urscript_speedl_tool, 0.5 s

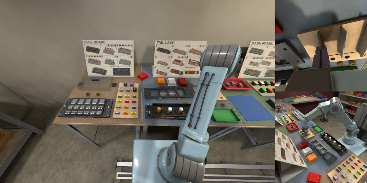R 497 540 492, -1 100 0, 100 1 -2, 2. Base. Camera 576, 0 76 66, 100 0 0

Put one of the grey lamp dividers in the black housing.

speedl(in_tool([-0.001, -0.002, -0.068, 0.00, 0.00, 0.00]), a=5)
rq_move(255)
set_base([0.000, 0.000, 0.000])
